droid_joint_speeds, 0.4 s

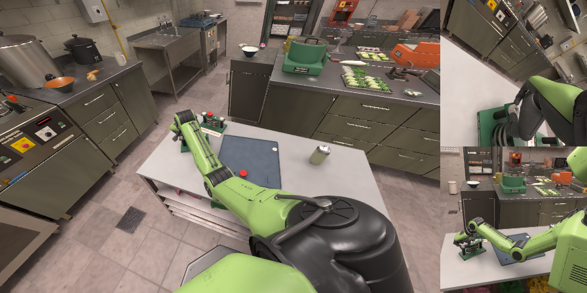R joints 42 -4 69 -72 -28, 705 -126 77, 11 -23 -97, 91 42 0, 9, tips 17 30 107, 18 63 108, 6 43 71, -10 40 63. Torso joints 578. Head -28 49. Camera 119 -37 633, 58 -31 -75, -48 -88 0

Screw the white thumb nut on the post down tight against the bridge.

[0.05, 0.03, -0.07, -0.07, 0.70, 1.00, -0.001, 0.002, -0.003, 0.000, -0.003, 0.000, 0.000, 0.000, -0.011, 0.000, 0.003, -0.011, 0.000, 0.00, 0.00]
